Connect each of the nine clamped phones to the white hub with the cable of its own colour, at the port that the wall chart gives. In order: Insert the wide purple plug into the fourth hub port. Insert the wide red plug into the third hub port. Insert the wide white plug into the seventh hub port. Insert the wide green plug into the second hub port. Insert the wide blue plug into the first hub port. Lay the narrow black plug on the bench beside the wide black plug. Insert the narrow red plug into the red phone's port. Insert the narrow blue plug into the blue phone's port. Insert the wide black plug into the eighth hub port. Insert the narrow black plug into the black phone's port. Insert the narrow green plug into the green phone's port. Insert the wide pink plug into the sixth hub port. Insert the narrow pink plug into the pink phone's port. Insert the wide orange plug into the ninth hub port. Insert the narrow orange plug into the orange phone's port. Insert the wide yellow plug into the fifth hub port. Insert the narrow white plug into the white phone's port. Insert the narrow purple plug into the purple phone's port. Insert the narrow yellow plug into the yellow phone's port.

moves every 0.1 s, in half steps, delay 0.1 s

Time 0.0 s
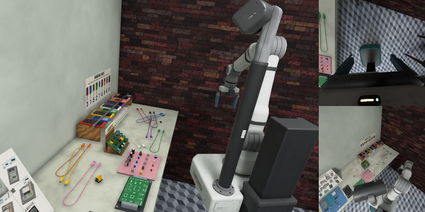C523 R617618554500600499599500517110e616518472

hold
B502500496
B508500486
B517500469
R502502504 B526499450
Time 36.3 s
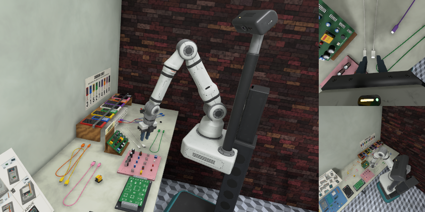C523 R496679535489599513574500567028e539536532

R480500500492458490500
R487500499494444492500
R492500501497432493500
R497500503498422494500
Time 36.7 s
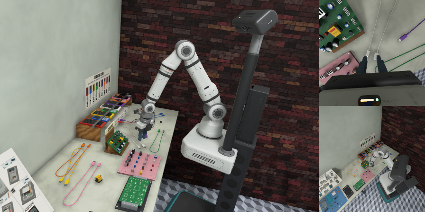C523 R493679535493600505549500587028e537537535

R495500504498418496500
R495500504499414498500
R497500503500412500500
R501500502502414504500
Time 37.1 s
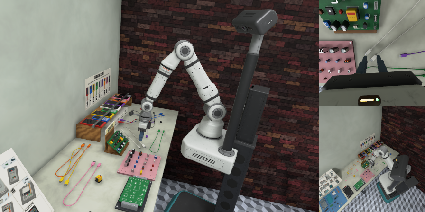C523 R492679536494600499494500600028e536537537

R501500502500420506500
R503498503499428507500
R505498502496436506500
R509498501494442507500
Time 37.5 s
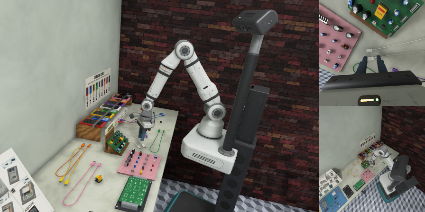C523 R492679536492600495444500583028e537537539

R512500502492444508500
R516500502492440508500
R518500501492434506500
R513498501494422502500
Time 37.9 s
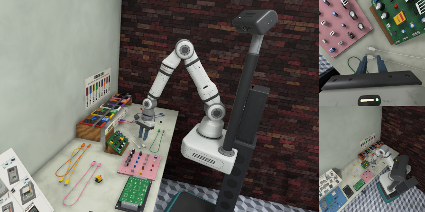C523 R495679536491599486416500555028e538536543

R510500502496412502500
R505500502498408501500
R503500503500410500500
R502500504502418499500
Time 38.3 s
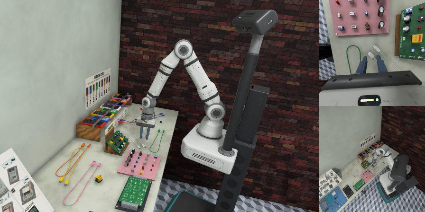C523 R497679537500598480400500498028e536538544

R502500506502430499500
R502500504500446500500
R502500504500462500500
R501500502500480500500
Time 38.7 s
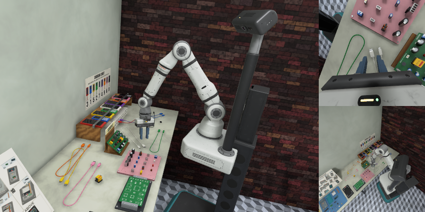C523 R497679538509598483411500454028e534539544

hold
hold
R499504498509500505500
R501510497516500508500
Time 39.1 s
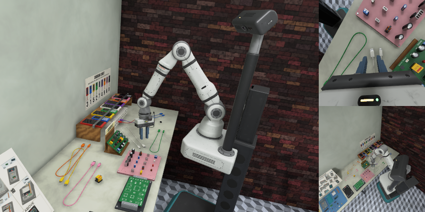C523 R497679538510598483414500449028e534539543

R503516497522498512500
R503522497524498516500
R501528497524498516500
R500534496521498513500
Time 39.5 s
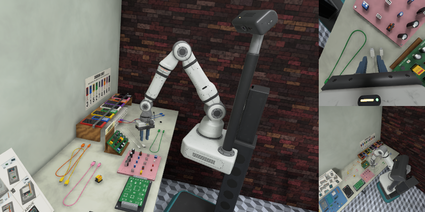C523 R497683538501600499414500448028e534539537

R498536496512498508500
R499534498
R500524500
R500514500
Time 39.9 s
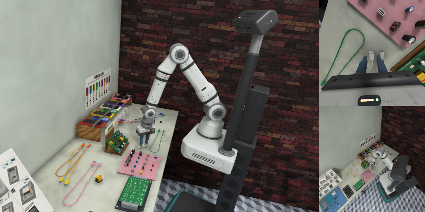C523 R497690537496600506415500447028e529544535

R500508500
R500506500
hold
hold
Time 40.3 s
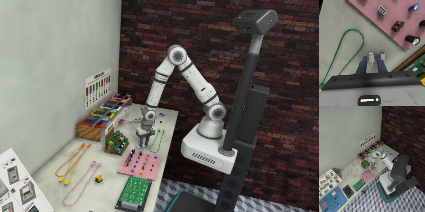C523 R497692537496600506415500448028e528545535

hold
R502502504497500497500
R502502504491500493500
R499504503485500489500
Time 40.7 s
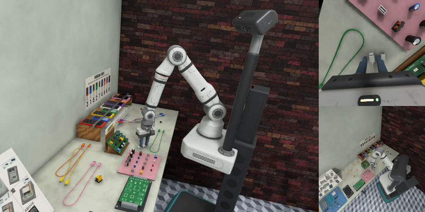C523 R497692537498600504415501448028e527545536

R498504501479498487500
R499504503474498485500
R499504503472498484500
R498502501480498489500
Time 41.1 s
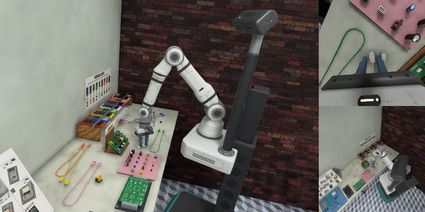C523 R497693538508599487415500447028e525548543

R499500498491498495500
hold
R500500500
hold
R498500501500500500472
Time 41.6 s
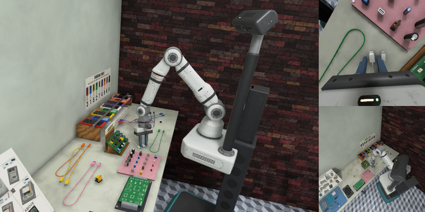C523 R497693537511598483416500446028e524549544

hold
hold
R500500500
hold
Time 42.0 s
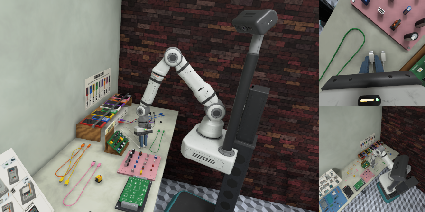C523 R497693538511598483416500446015e524549544

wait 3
R515484500500502500500
R529464501500506500500
R536438520500522500500
R529422544500542500500
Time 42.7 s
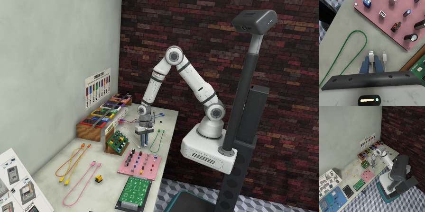C523 R500688538510598483414500449015e530543545

R508420577497566499500
R488424600497582499500
R472436616499590498500
R466444620500592500500
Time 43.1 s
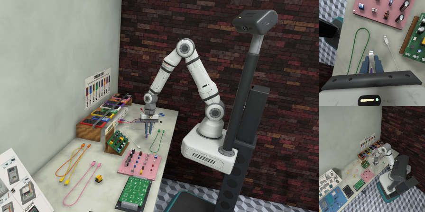C523 R501673554501598479400500494015e545533555

R461454625500592500500
R459460630500590500500
R458470632500588500500
R456476633500588500500
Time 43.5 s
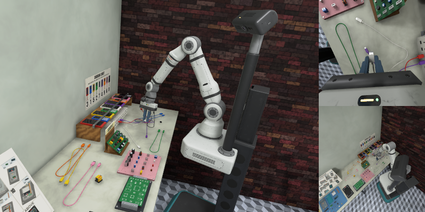C523 R493664579489598482416500554015e550533565

R453482637500586500500
R451484637502586499500
R448486634503586501500
R445492629501586502500
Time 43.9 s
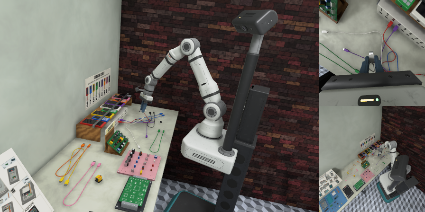C523 R484660606481598491462501592015e548537574

R440516620501580502500
R435546605501568502500
R434584571503544501500
R440608538503520501500
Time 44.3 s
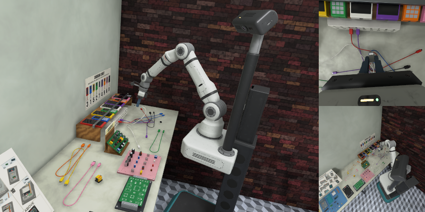C523 R473665629479598502512501599015e539549585

R445610514
R447594507
R451566503
R461542501
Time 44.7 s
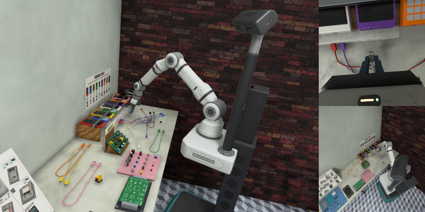C523 R462684634479598504517500599015e527565590

R478518500
hold
hold
hold
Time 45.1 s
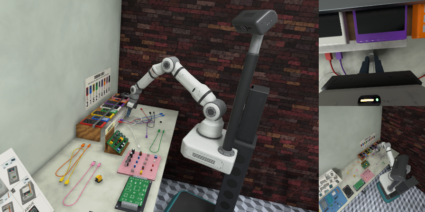C523 R458688634479598504517500599015e526568590

hold
R494504500498500496500
R487508501497500493500
R486508502
R486502502498500496500
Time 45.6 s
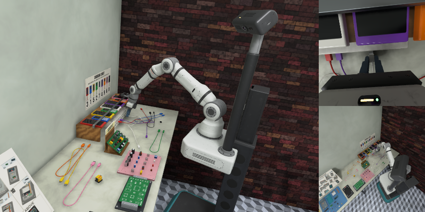C523 R456689634482598503517500599015e524571591

R489498500
R484498502
R480498504
R478498505
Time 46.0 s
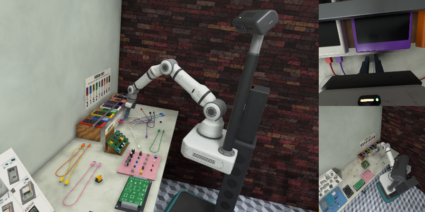C523 R456689634484599502517501599015e523573591

R478498505502500506500
hold
hold
R488498503
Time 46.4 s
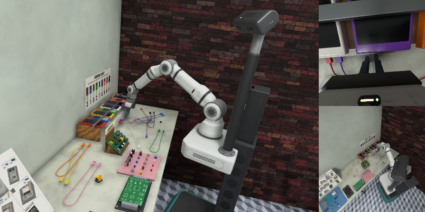C523 R456689634485599501517501599015e523573591

R498496501
R506494500
R514492498
hold
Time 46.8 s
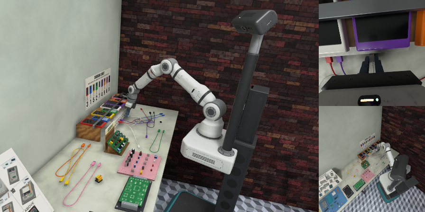C523 R457688634482598503517501599015e524570591

hold
R500500500
hold
hold
R502498499501500491500
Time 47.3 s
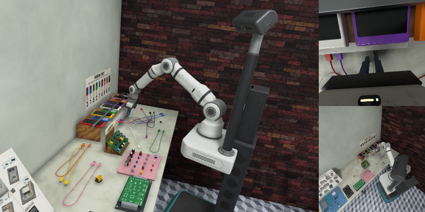C523 R458688634482598502517501599015e525570591

R504498498499498483500
R504500498498498486500
hold
hold
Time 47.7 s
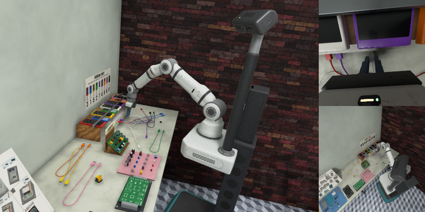C523 R458689633491600502516500599015e523572590

hold
hold
R496498502503500518500
R494496502506500534500
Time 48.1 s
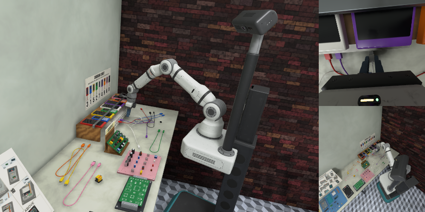C523 R458689634487599502516500599015e524571590

R497496503506502536500
R497496503504502526500
R496500502504500514500
R498498501502500506500
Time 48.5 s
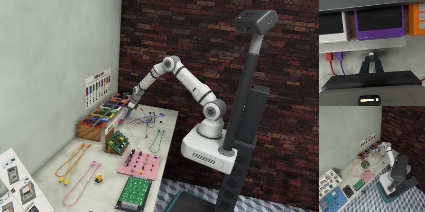C523 R457688634468595506517500599015e527566591

hold
hold
hold
R498502501
R494502500498498501500
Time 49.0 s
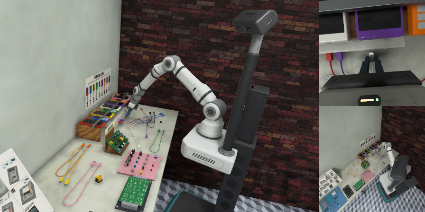C523 R457688634468594506517499599015e527566591

R491502499
R492500501
R491500499
R487498501
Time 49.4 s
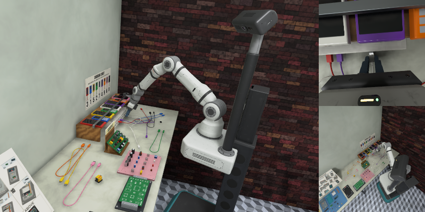C523 R456689634468595505516500599015e527568591

R486496502
R486496504
hold
hold
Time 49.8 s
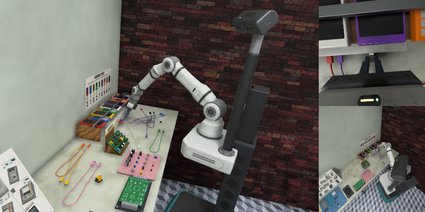C523 R455689634469595505516501599015e526568591

R488498503
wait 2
R482498503
R478498505
R474498504
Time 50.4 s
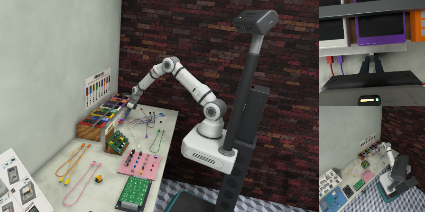C523 R455688634469595505516501599015e526569591

R470498506
hold
hold
R479498502503500518500
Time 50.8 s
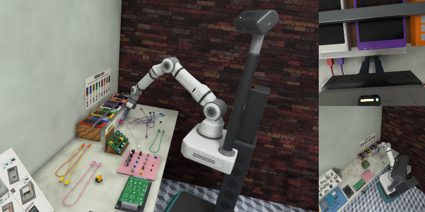C523 R453688634470595504516501599015e525570591

R482498503506500530500
R484498504506500526500
R484498502503500512500
R484496502500500494500
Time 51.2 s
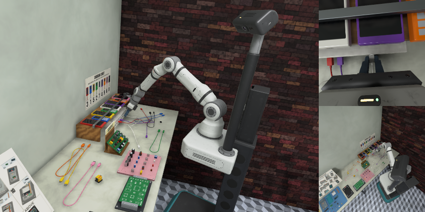C523 R453689634459591506516501599015e527568592

R484496502496500480500
R484498502497500471500
R484498502497500473500
R484500502499500483500
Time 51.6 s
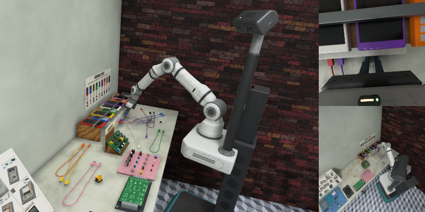C523 R453688634475597504517501599015e524571591

R484502502499500498500
R484504502502500516500
R484504502505500528500
R484502502506500524500
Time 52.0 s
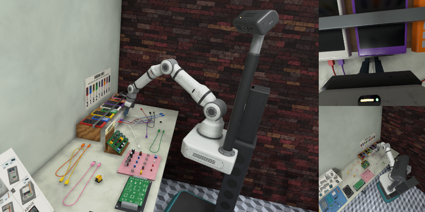C523 R453688634475597503516501599015e525570591

hold
hold
hold
R494500502
